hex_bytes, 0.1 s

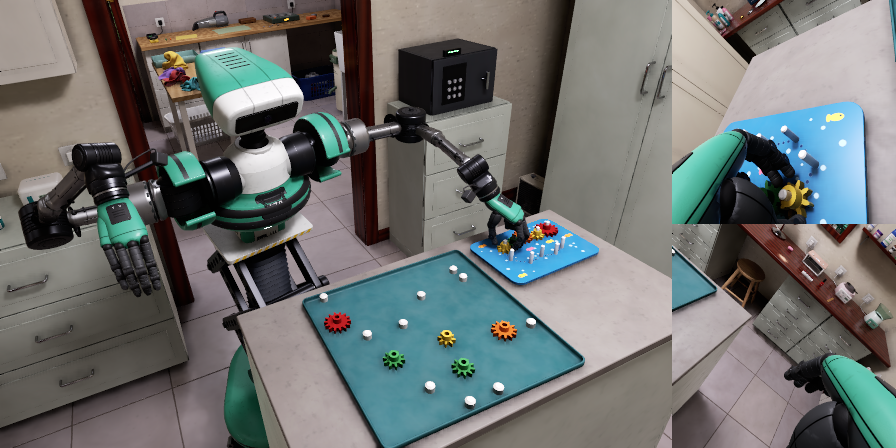R -393 517 722, -1 100 0, 50 0 -87, 96, tips 15 -12 123, 21 106 124, 4 106 125, -13 107 122, -28 104 102. L 400 755 1077, 1 100 0, -88 1 48, 36, tips 15 -21 124, 24 -72 126, 6 -72 125, -10 -41 65, -22 -39 58. Base. Camera 1665, -4 52 85, 100 7 0

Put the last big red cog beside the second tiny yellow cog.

8008008008008008000008008008008008008008008008008008008008008008007FA80B7BE8008008009E880080080080080080080080080080080080080A801813800800800
